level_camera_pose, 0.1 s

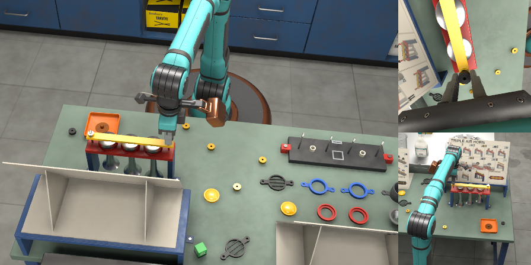R -27 1150 940, 0 100 0, 8 0 100, 24. Camera 1374, 4 77 64, 100 -5 0
R493788485500600500508500600024

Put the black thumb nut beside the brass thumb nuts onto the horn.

R493788485500600500508500600014
